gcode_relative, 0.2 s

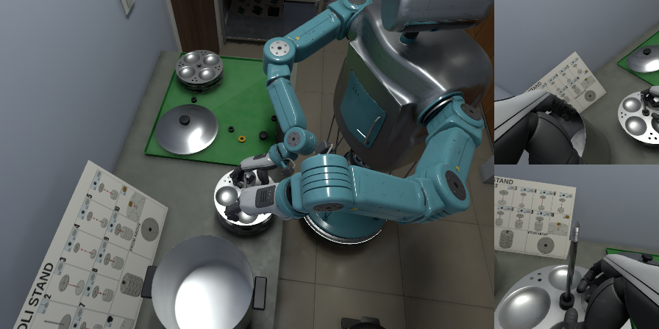R 579 120 108, 39 39 -84, 71 -70 0, 16, tips 17 25 107, 18 69 108, 7 44 73. L 604 301 368, -14 -3 -99, -88 45 11, 96, tips 15 12 123, 21 -106 124, 4 -106 125. Base. Camera 717 536 989, -17 -49 -86, -93 36 -2

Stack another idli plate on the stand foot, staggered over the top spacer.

T1 G91 G1 X-21.5 Y-23.0 Z11.8 A0.0 B0.0 C-3.5 S16.5
